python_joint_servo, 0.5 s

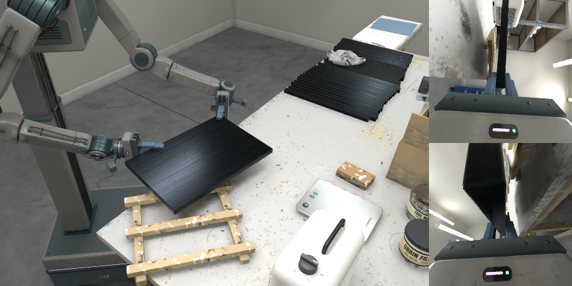R joints -41 2 109 26 24 -111, 350 -286 95, 99 -15 -1, -1 2 -100, 18. L joints 30 -14 39 75 -91 -19, 566 -135 97, -23 -97 -2, 1 -2 100, 18. Torso joints 877. Camera 442 -1242 854, 7 79 -61, 99 -10 -1
right.servo_j([-0.716, 0.041, 1.898, 0.453, 0.412, -1.941])
right.gripper.move(0.018)
left.servo_j([0.530, -0.245, 0.675, 1.317, -1.595, -0.337])
left.gripper.move(0.018)
torso.move(0.877)

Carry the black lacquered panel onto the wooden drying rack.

right.servo_j([-0.730, 0.069, 1.820, 0.490, 0.510, -1.912])
right.gripper.move(0.000)
left.servo_j([0.586, -0.277, 0.489, 1.279, -1.553, -0.442])
left.gripper.move(0.000)
